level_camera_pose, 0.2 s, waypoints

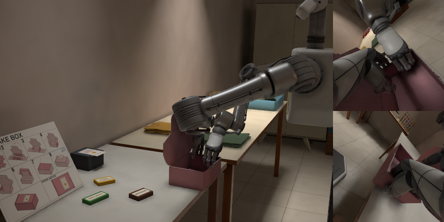R 228 609 1798, -14 99 6, -42 0 -91, 6, tips 17 42 133, 24 63 134, 6 64 134, -11 64 131. L 152 553 1782, -5 99 10, -37 8 -92, 60, tips 12 -13 134, 25 -90 134, 6 -88 135, -11 -89 131. Base. Camera 1429, 0 19 98, 100 -2 0
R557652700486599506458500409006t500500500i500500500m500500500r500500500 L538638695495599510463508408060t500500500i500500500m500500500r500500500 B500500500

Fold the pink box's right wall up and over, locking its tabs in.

R557654700487599506458500409007t500501499i501501500m500501500r500502500 L537644694492600504463501407059i500503503
